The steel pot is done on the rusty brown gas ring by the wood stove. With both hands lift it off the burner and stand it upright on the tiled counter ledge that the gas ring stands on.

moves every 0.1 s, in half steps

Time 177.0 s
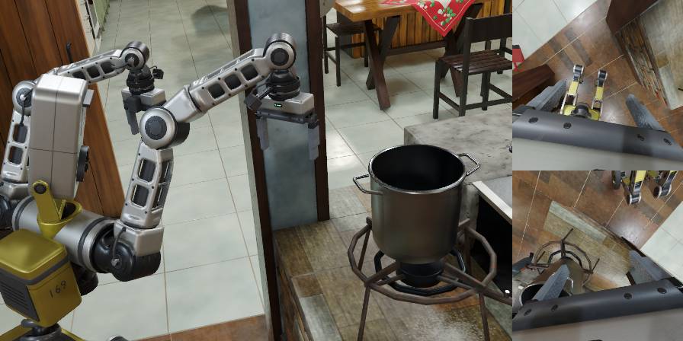C529 R504637516500600500418500557110e440617519 L416652585500600500582500443110e347618586

hold
R500496500 L500496500
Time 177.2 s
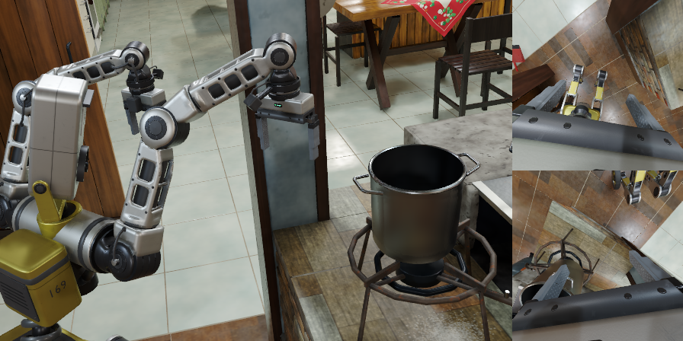C529 R504637516500600500418500557110e440617519 L416652585500600500582500443110e347618586

R500488500e500488500 L500488500e500488500
R500478500e499476502 L500478500e500476500
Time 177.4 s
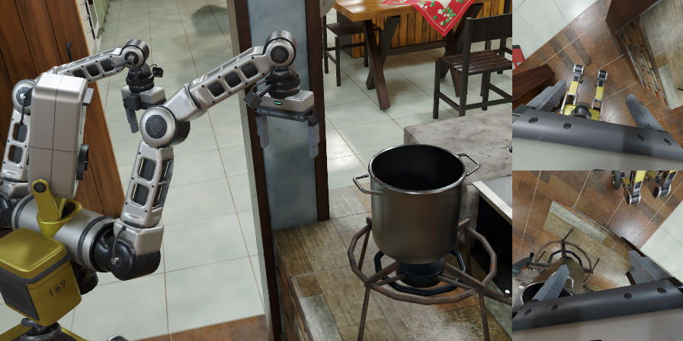C529 R504636516500600500418500557110e441617519 L416650585500600500582500443110e347617586

R500468500e499464502 L500468500e499464502
R500458500e500460500 L500458500e500460500
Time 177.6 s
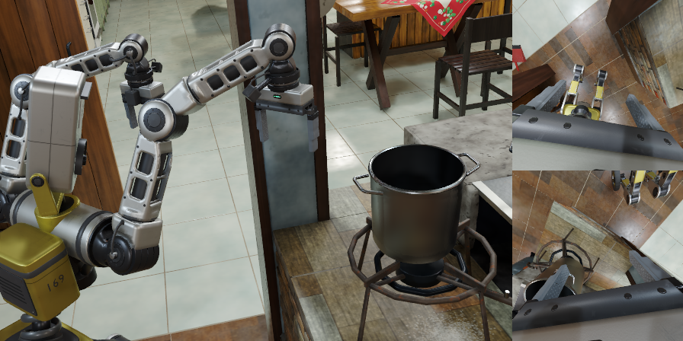C529 R504632516500600500418500557110e441613519 L416646585500600500582500443110e347613586

R500450500e505458496 L500450500e503458499
R500448500e504454483 L500448500e504458498
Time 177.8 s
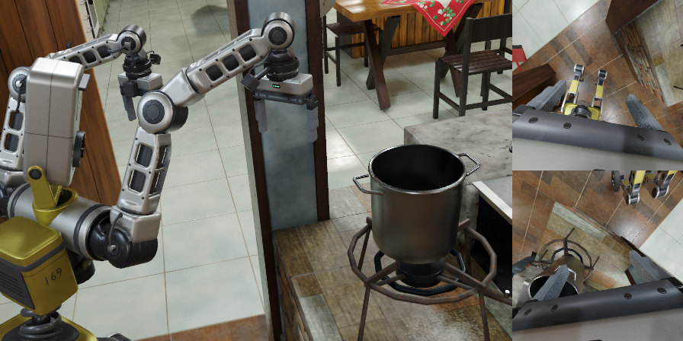C529 R504626516500600500418500557110e441608519 L416641585500600500582500443110e348609586

R500454500e500454488 L500454500e501458498
R500458500e499458497 L500458500e500458500
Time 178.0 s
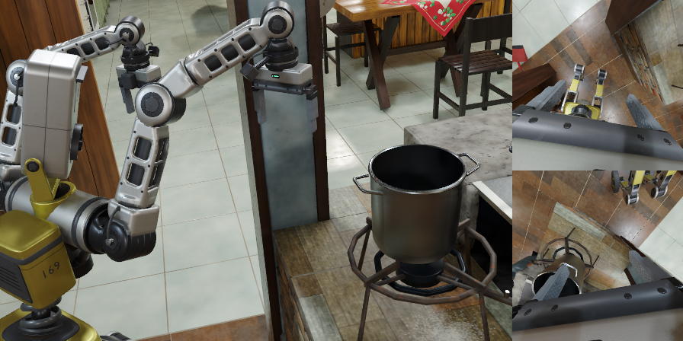C529 R504621516500600500418500557110e441603517 L416636585500600500582500443110e348604586

R500458500e500458500 L500458500e500458500
R500458500e499456497 L500458500e500458500
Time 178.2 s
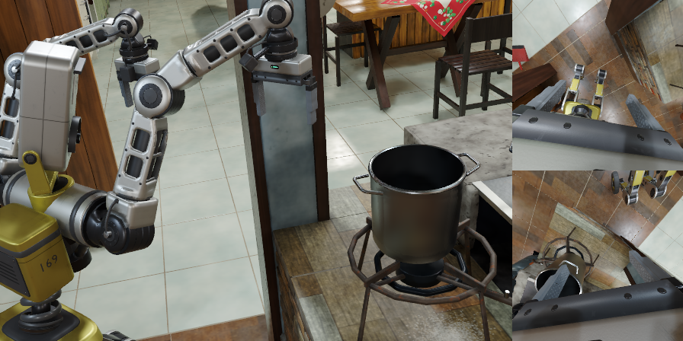C529 R504616516500600500418500557110e441599517 L416631585500600500582500443110e348600586

R500460500e499458504 L499460497e500458500
R500460500e501460503 L500460500e500458500
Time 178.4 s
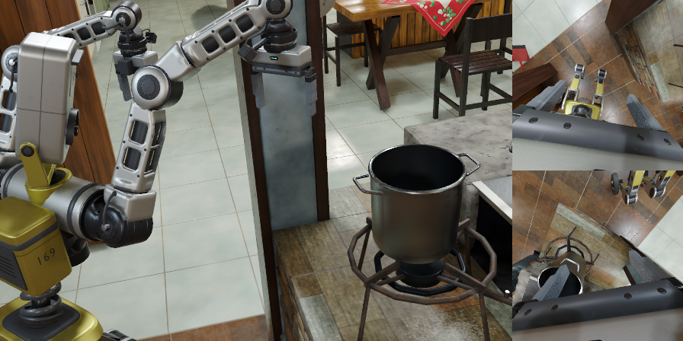C529 R504612516500600500418500557110e441594517 L416627585500600500582500443110e348595586

R500458500e501458496 L502458501e500458500
R500458500e499458502 L500460500e500458500
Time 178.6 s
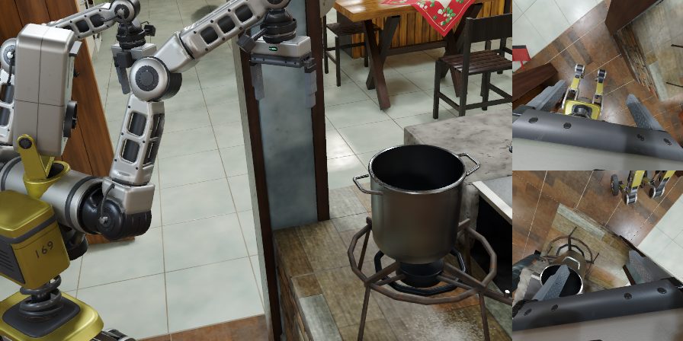C529 R504608516500600500418500557110e441590517 L417622585500600500582500443110e348591586

R500456500e499456497 L498456499e500458500
R499458502e499458497 L499456502e500458500
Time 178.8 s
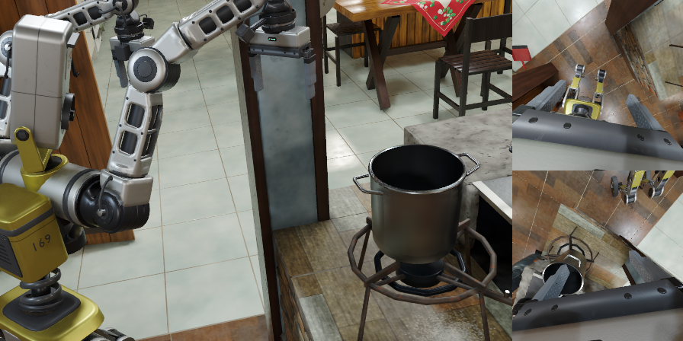C529 R504603516500600500418500557110e441585517 L416617585500600500582500443110e348586586

R501460498e500460500 L500460500e500460500
R500460500e500460500 L501462498e500460500
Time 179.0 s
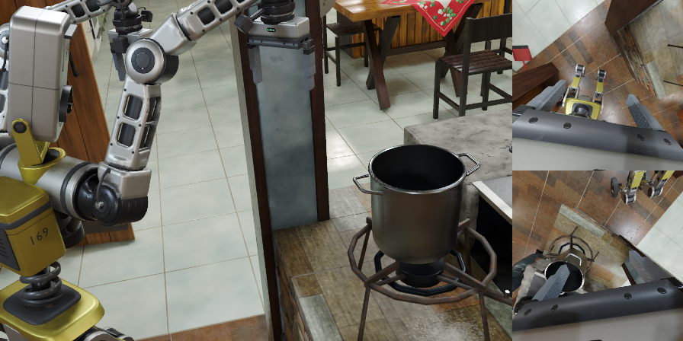C529 R504599516500600500418500557110e441581517 L416613585500600500582500443110e348582586

R500460500e501460503 L500460500e500458500
R500458500e499458502 L500458500e500458500
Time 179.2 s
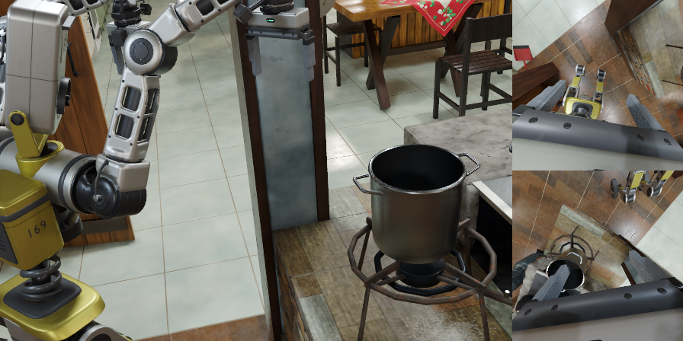C529 R504594516500600500418500557110e441577517 L416609585500600500582500443110e348578586

R500460500e501460506 L500460500e500458500
R500466500e498462513 L500466500e499458502
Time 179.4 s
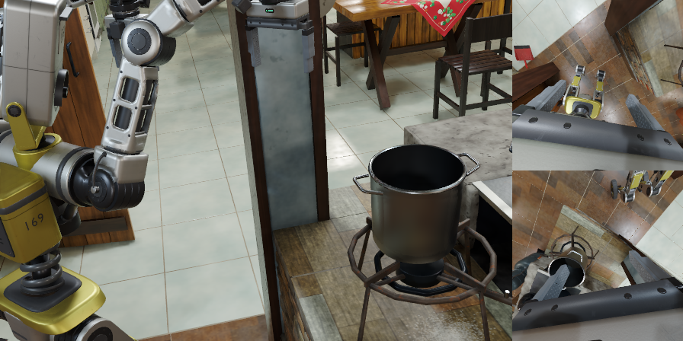C529 R504590516500600500418500557110e441572517 L416605585500600500582500443110e348573586

R500476500e495464516 L500476500e496462502
R500486500e496478507 L500486500e496476502
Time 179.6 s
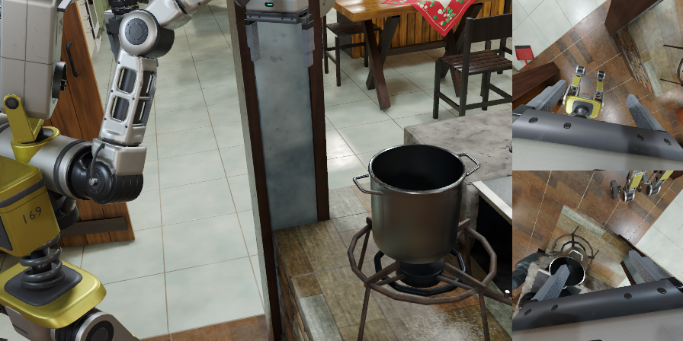C529 R504588516500600500418500557110e441568519 L416602585500600500582500443110e347569586

L500494500
hold
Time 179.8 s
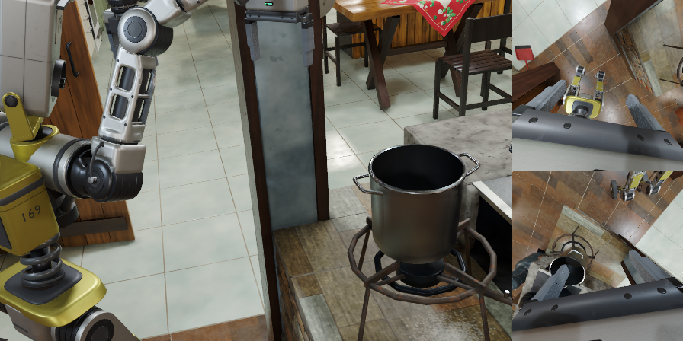C529 R504588516500600500418500557110e440567519 L416602585500600500582500443110e347568586

hold
hold
hold
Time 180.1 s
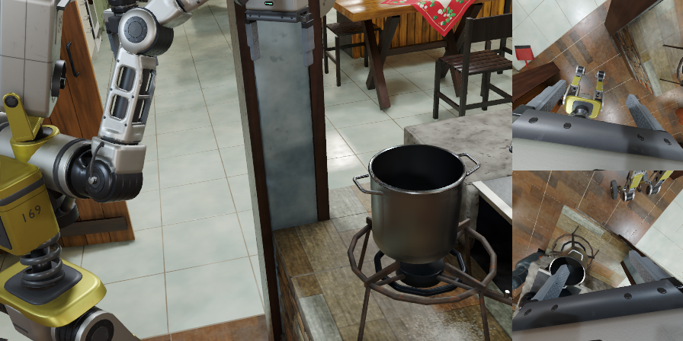C529 R504588516500600500418500557110e440567519 L416602585500600500582500443110e347568586

R511512495497488498460 L520520492495498489460
R522524493493476496460 L540540483488496478460
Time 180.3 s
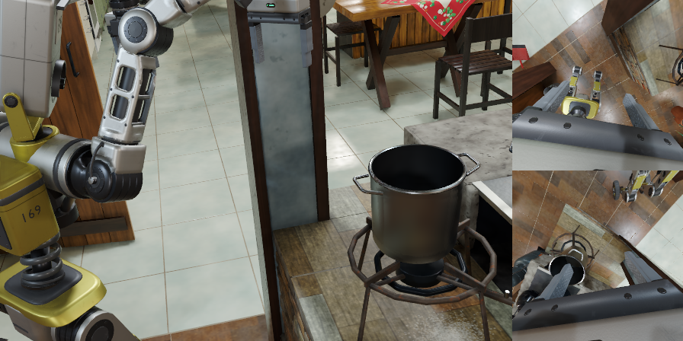C529 R505589515501600498415502552080e440567520 L419605584505600497582494444083e347568587

R528534490489470495465 L552552479485494471462
R532536488488468492500 L560556477485494468500e486506524
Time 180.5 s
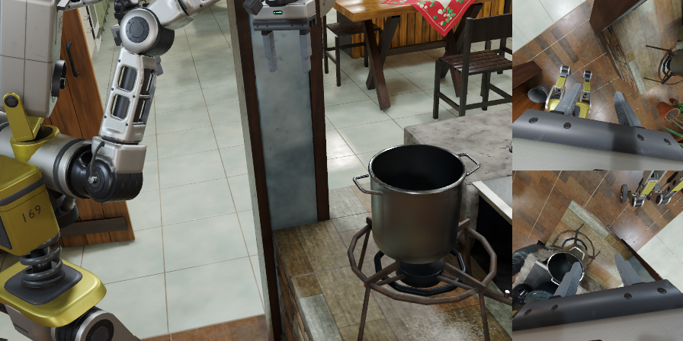C529 R508593514504600495409506542060e441568521 L425611582516598492582482446060e345569590

R533536486488466492500 L561558476484494466500e489508524
R533536486490464493500 L563556474483494465500e492510526
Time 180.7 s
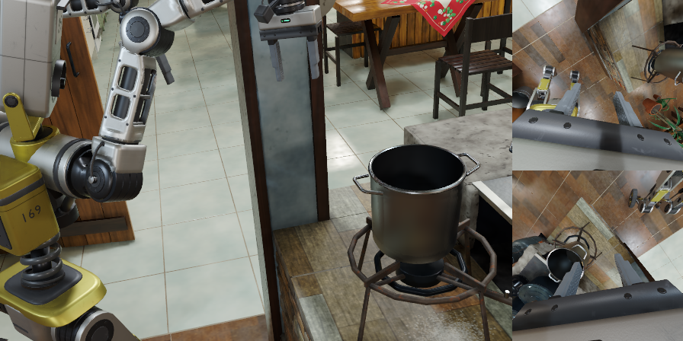C529 R512597512507599491405510530060e440568521 L432617579528595487580469449060e345569593

R532538488487464494500 L563554477483494465500
R534538489488464492500 L565552478484494466500
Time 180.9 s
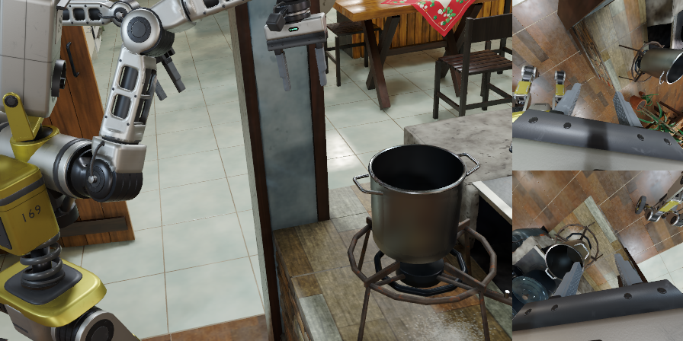C529 R515601511511599488402513516060e441568522 L438623576540590482577456453060e345571595

R534536489488464492500e498498499 L566552476484492466500
R533536486488466492500e499498494 L564552475483492465500
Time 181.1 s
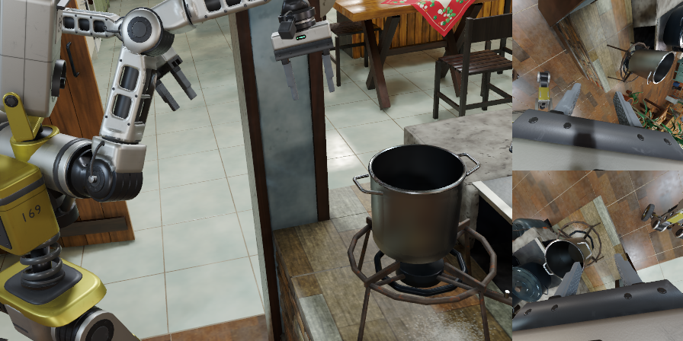C529 R519605510515598486401516502060e441568522 L445628574552583478572444459060e346573598

R533536486488466492500 L564550475483494465500
R534536489490466493500 L565548478484494466500
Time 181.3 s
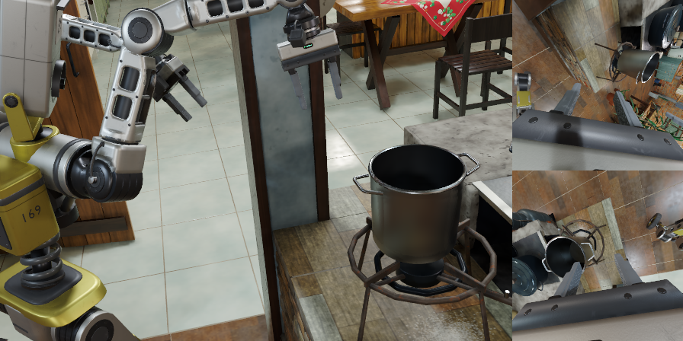C529 R523609508520597484402518489060e441568522 L452634571562574474565433464060e349575600

R534536489490464493500 L568548477484494466500
R535536487488464492500 L567548475484494466500
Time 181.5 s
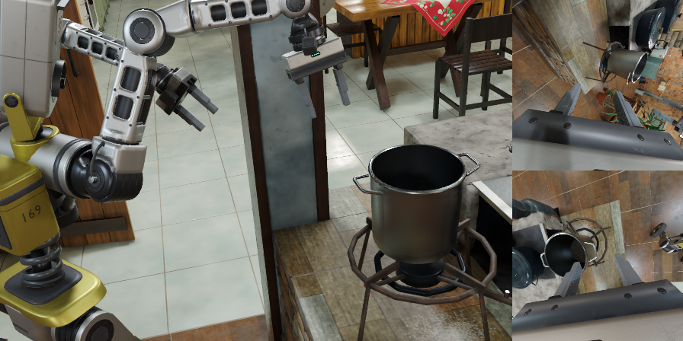C529 R526613507524596483405519475060e441568521 L459639568571564472557424470060e353578601

R534536489488466492500e507504504 L566548476484494466500
R535536490488466492500e510506507 L565546478483494465500
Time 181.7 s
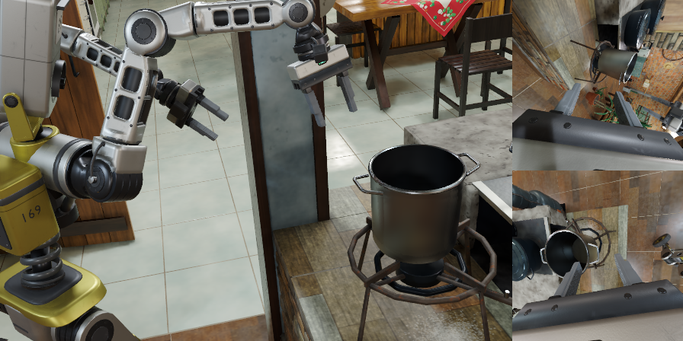C529 R530617506529594482410521462060e442569521 L466644566579553470547415476060e359582602

R535536490488464492500 L566546479483492465500
R534534489487464494500 L566544479484492466500
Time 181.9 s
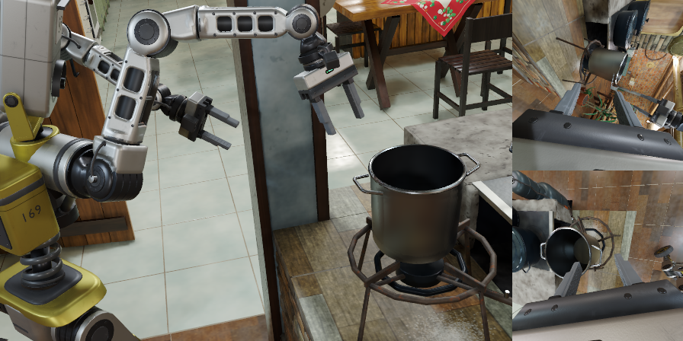C529 R534621505534592482416521449060e443569521 L473648564586541469537409483060e366587601

R535534487490466493500 L566544476484494466500e567580504
R535536490490466493500 L563542477484494466500e562600515
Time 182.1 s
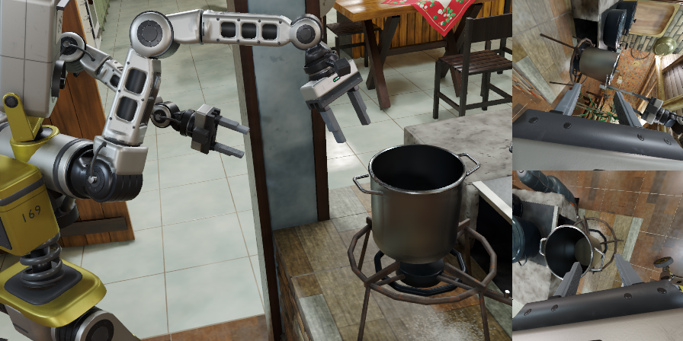C529 R538625503538591484424521439060e445569520 L480653561591528469526404489060e373595602

R534536491488466492500e515504491 L556538480487494470500e551610521
R534534491488464492500e518506495 L546530485489494476500e536608521
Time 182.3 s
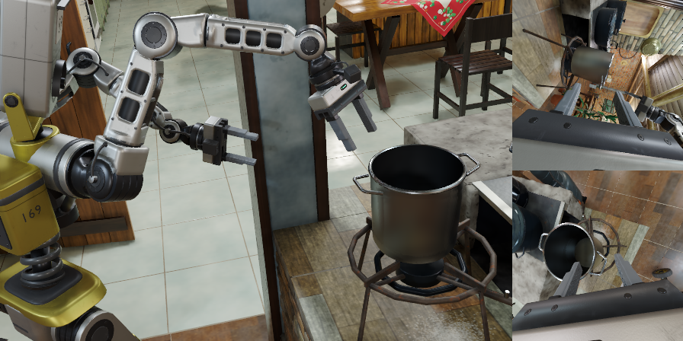C529 R541629503542589485433519428060e446570518 L486657559594517470516401494060e379607604

R534532489488464492500 L526518493493496486500
R535534490490466493500 L509506497
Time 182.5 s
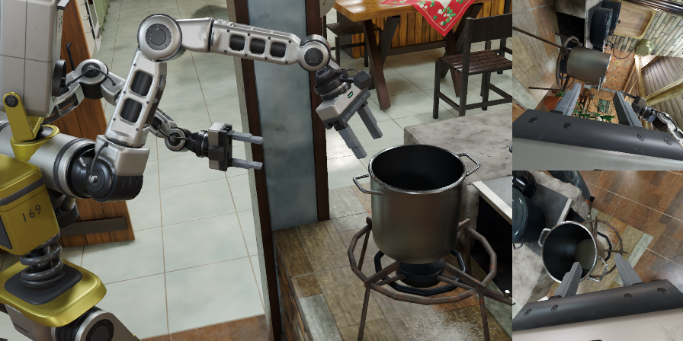C529 R545632501546588487444518419060e448570517 L488658559595512470512401497060e381616605

R537532488490466493500
R535532490488464492500
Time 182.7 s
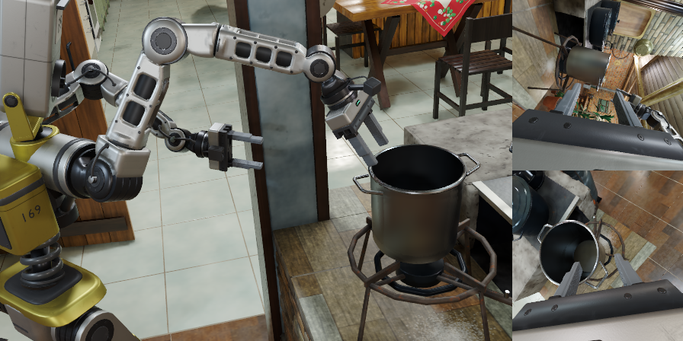C529 R549636500550586490455515412060e451571514 L488658558595512470512401497060e381616605

R537532491488464492500
R537532491488464492500e529514471
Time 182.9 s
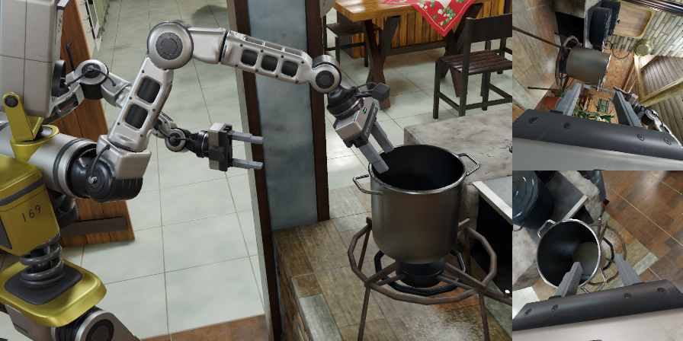C529 R553639499553584493468512406060e454572510 L488658558595512470512401497060e381616605

R538532489488466492500e529516467
R535532490490466493500e530516458
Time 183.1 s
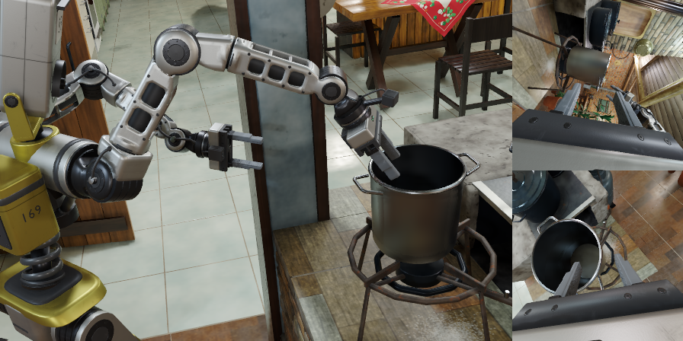C529 R557643498556583496481509402060e457574506 L488658559595512470512401497060e381616605

R532526492492470494500e527516455
R526520493492474494500
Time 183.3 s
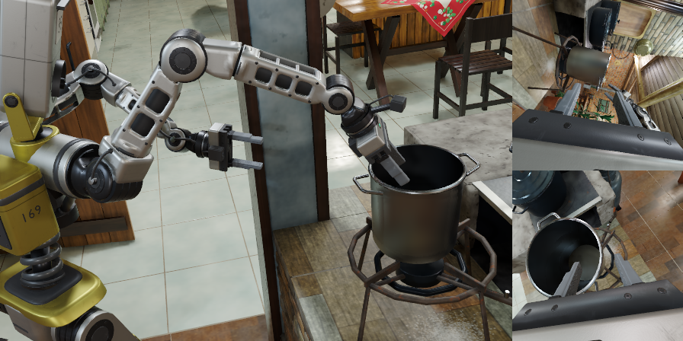C529 R560645497558582500491506401060e460575502 L488658558595512470512401497060e381616605

R517510497
R506504499498496499500
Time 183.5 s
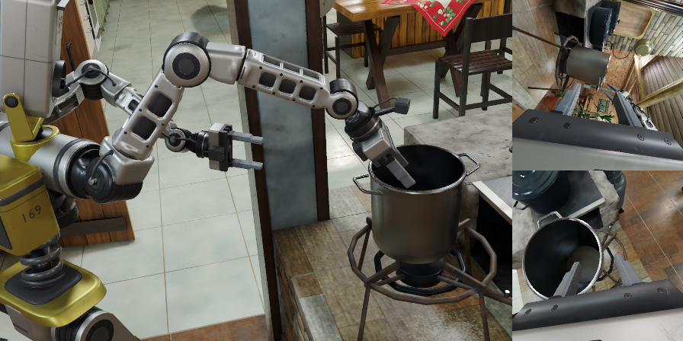C529 R562646497559581501496504400060e462577499 L488658558595512470512401497060e381616605

hold
hold
R516522498
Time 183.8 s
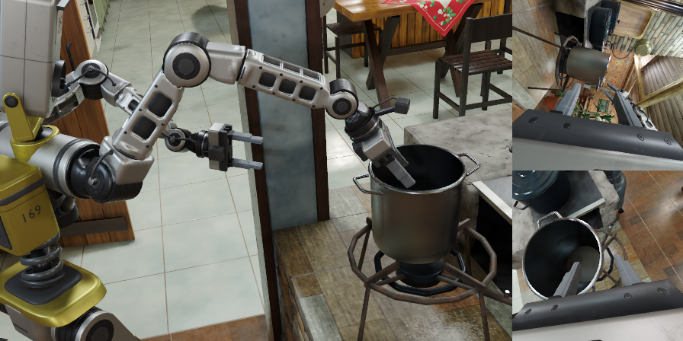C529 R562646497559581501496504400060e462577499 L488658558595512470512401497060e381616605

R533544500
R549566501
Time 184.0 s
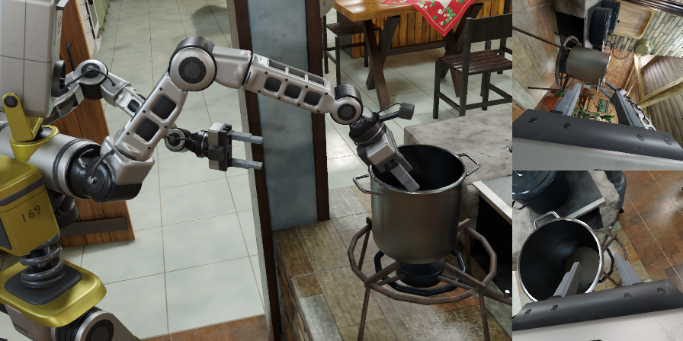C529 R565651497559581501495504400060e466580499 L488658558595512470512401497060e381616605

R554572502
R546564499
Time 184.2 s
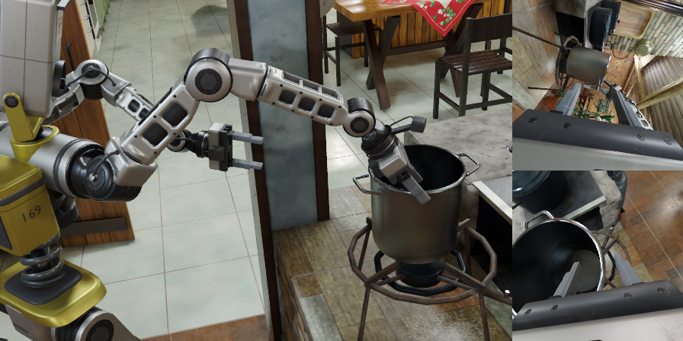C529 R571659497558581501495504400060e472587499 L488658558595512470512401497060e381616605

R532548499
R517524499
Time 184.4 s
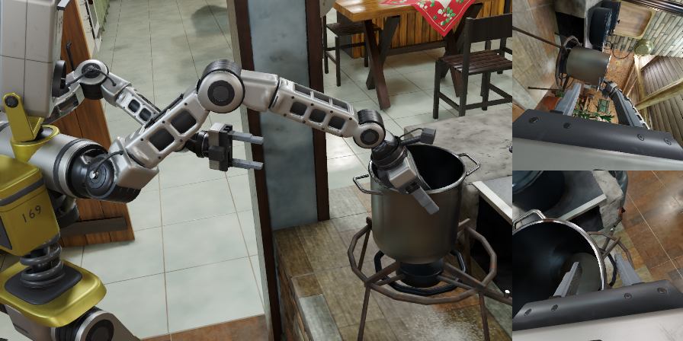C529 R575664497558581501495504400060e476592499 L488658558595512470512401497060e381616605

hold
hold
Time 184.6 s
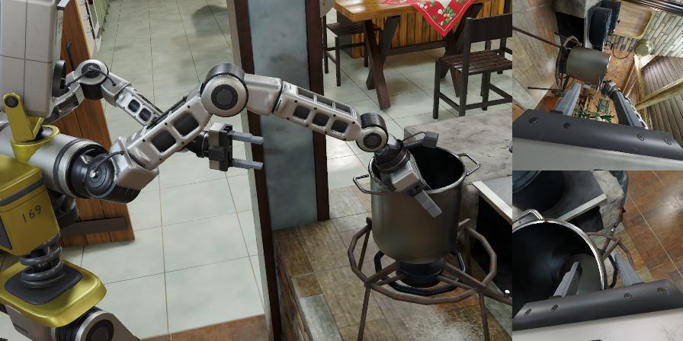C529 R575665497559581501495504400060e476593499 L488658558595512470512401497060e381616605

R500500500500500500460
R500500500500500500460
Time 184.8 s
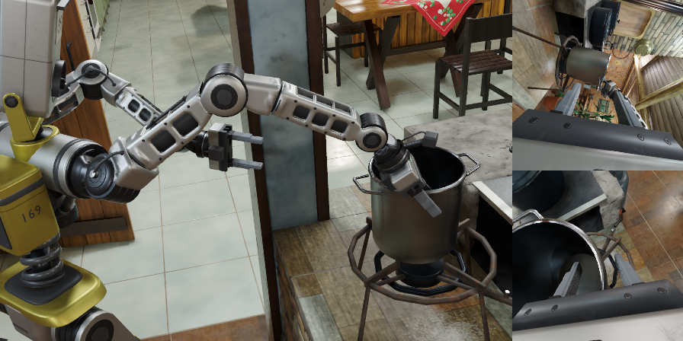C529 R575665497559581501495504400048e476593499 L488658558595512470512401497060e381616605

R500502500500500500460
R500500500500500500480
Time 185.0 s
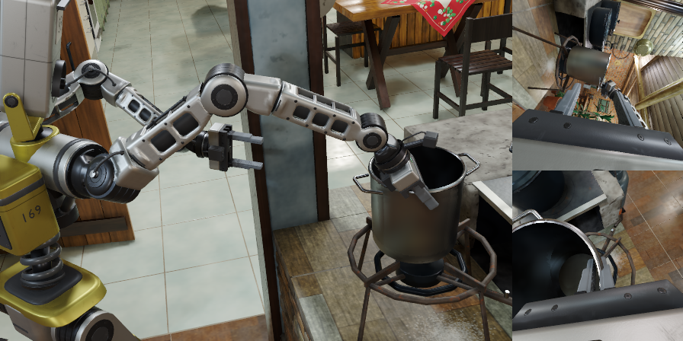C529 R575665497559581501495504400007e476593499 L488658558595512470512401497060e381616605

hold
hold
hold
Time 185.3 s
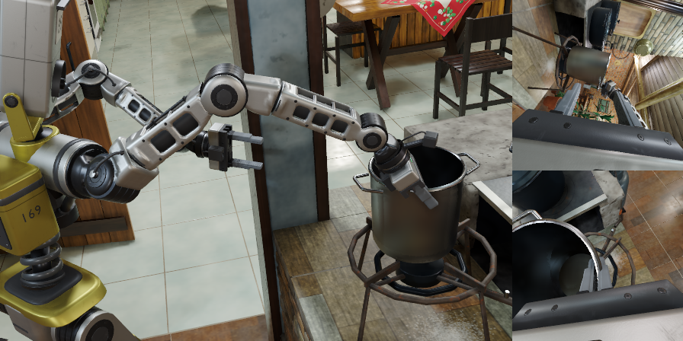C529 R575665497559581501496504400004e476593499 L488658558595512470512401497060e381616605

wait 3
R501502503
hold
hold
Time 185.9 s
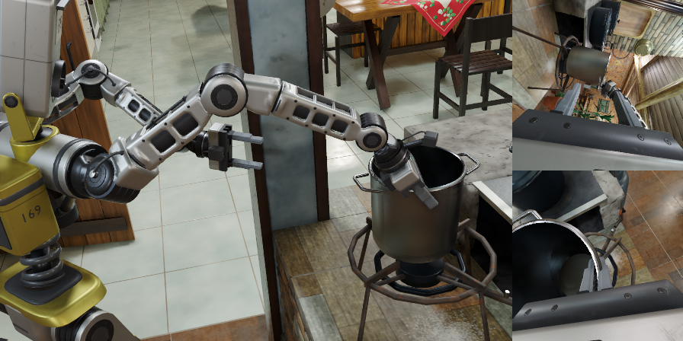C529 R575665497559581501496504400004e476593499 L488658558595512470512401497060e381616605

R482502512500504500500
R463502524500508500500
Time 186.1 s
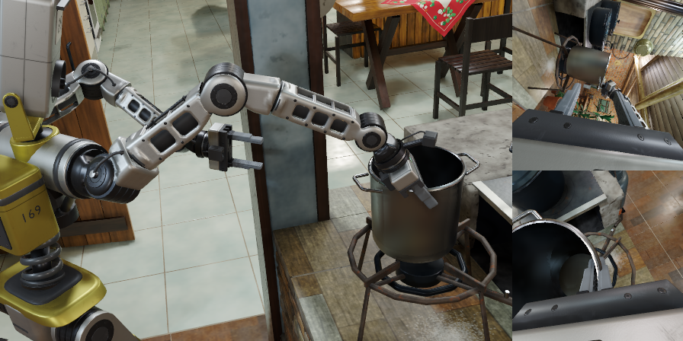C529 R574665498559581500494504400004e476592500 L488658558595512470512401497060e381616605

R445502536499510502500
R434502538498512503500
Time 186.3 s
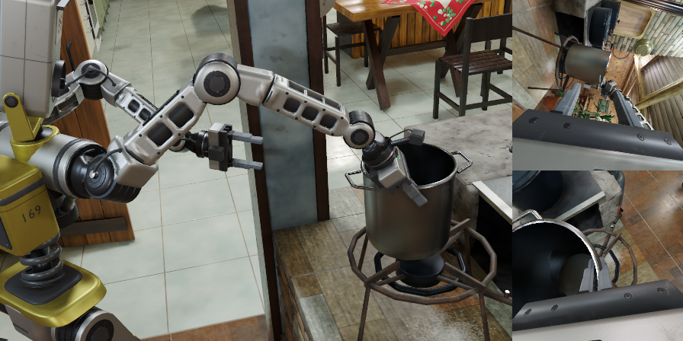C529 R569665501560580497490504401004e472588505 L488658558595512470512401497060e381616605

R428502541498512506500
R426502543498512506500
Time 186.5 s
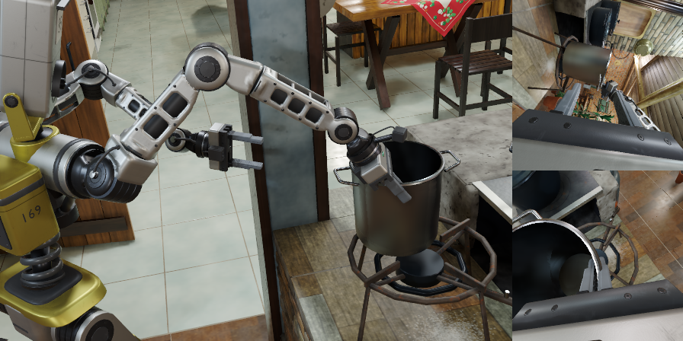C529 R562665505559580494484504401004e467584512 L488658558595512470512401497060e381616605

R429502542498514506500
R429502542497514505500
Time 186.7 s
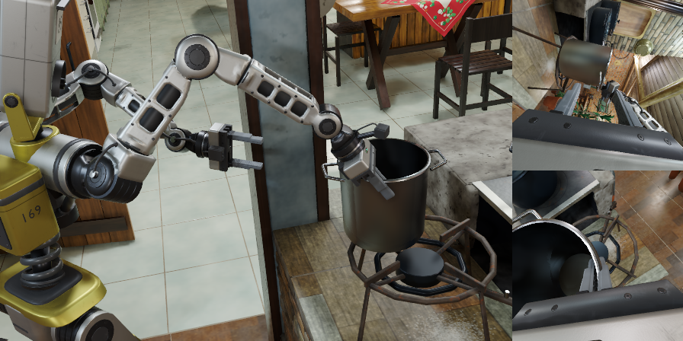C529 R554665510558581490479503402004e462581520 L488658558595512470512401497060e381616605

R429502542497514505500
R429500542497512505500 L503500499
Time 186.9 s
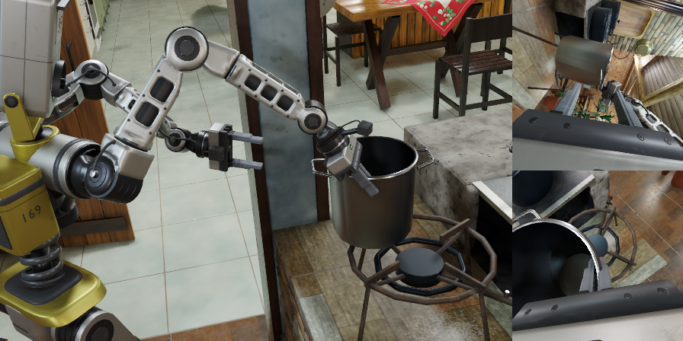C529 R547665514557581486473503404004e456580528 L488658558595512470512401497060e381616605

R431500543497512505500 L520502494e512520493
R434500543497512505500 L542502487e523538484
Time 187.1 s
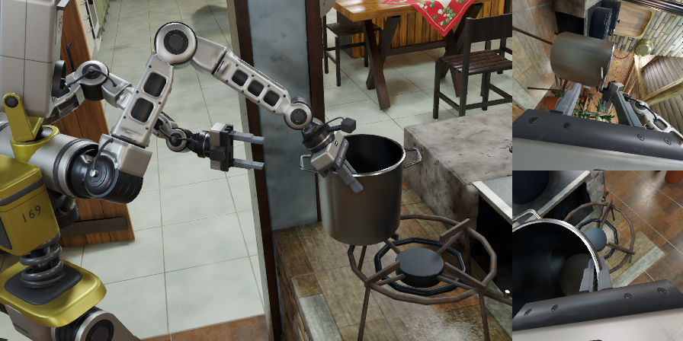C529 R539664518556581483468502405004e449579535 L490658558595512470512401497060e382618605

R445502536497510505500 L560506482e534546467
R459502526497508505500 L566508479e539550456
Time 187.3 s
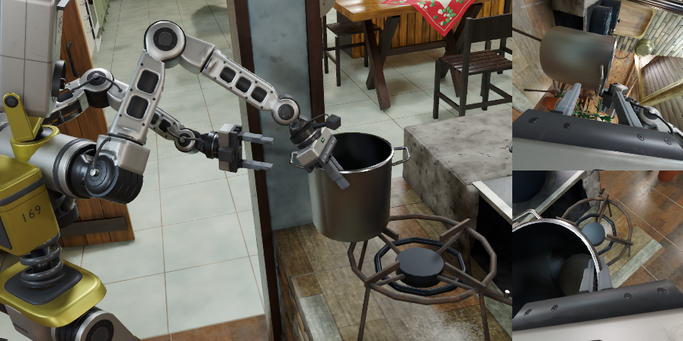C529 R533664523555581479463501407004e443580541 L496659556595512470512401497060e385622602

R477502513 L556506480e529550464
L540504486e517568482
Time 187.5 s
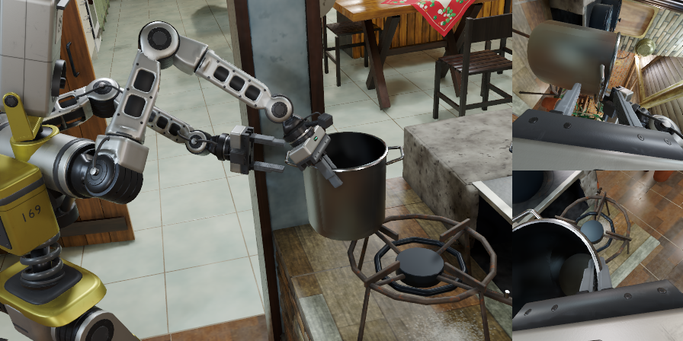C529 R531664524555580477461501408004e440581545 L503659554595512470512401497060e388628597

L526504493e504568493
R497502501
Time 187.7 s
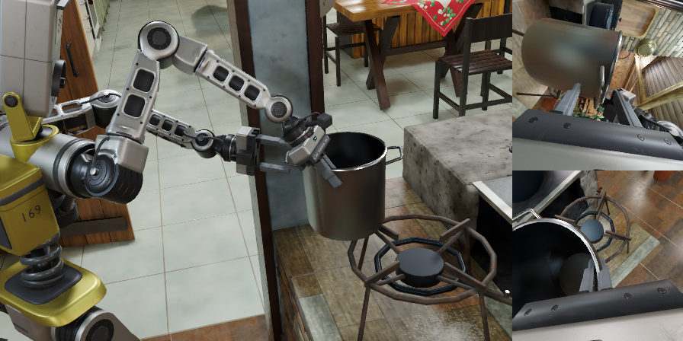C529 R530664524555580478461501408004e440581544 L506660553595512470512401497060e389636597

hold
hold
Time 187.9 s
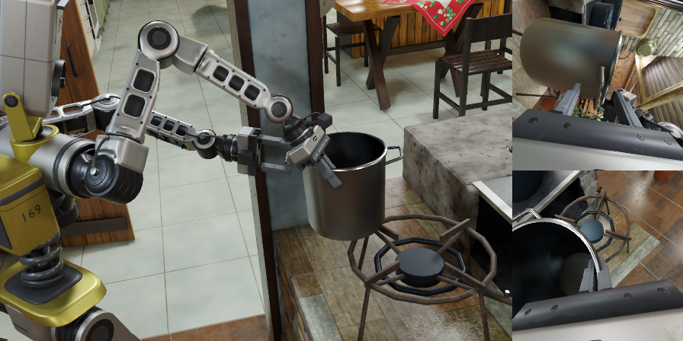C529 R530664524555581478461501408004e440581544 L506660553595512470512401497060e389637597

L499500502501500498460
L500500500500500500460
